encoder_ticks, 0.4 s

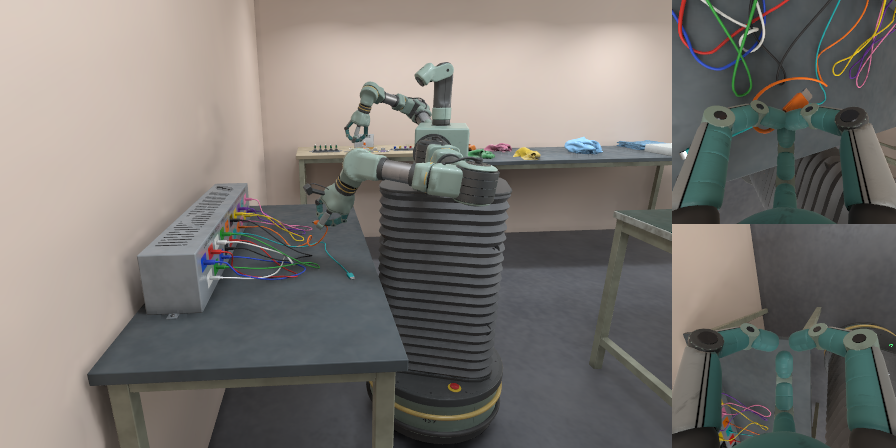R joints 144 71 -116 118 -123 117 23, 423 -411 268, 36 -13 -93, -87 31 -38, 13, tips 0 -14 132, 12 7 132, -13 8 133. L joints 94 111 -88 127 -95 71 -42, 331 447 129, 51 -33 -80, 65 -46 60, 0, tips 0 7 132, 7 -1 132, -6 -1 133. Torso joints 270. Base. Camera 11 1543 487, 24 -92 -30, -97 -24 -2
3683,2859,733,3390,644,3384,2310,13,0,-14,132,12,7,132,-13,8,133,3122,3316,1049,3488,964,2860,1570,0,0,7,132,7,-1,132,-6,-1,133,270,0,0,2048

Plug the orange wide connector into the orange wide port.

3684,2860,733,3391,644,3385,2310,13,0,-15,132,12,7,132,-12,8,133,3100,3144,1110,3504,710,2887,2023,19,0,-10,117,-16,10,108,19,11,106,270,0,0,2048
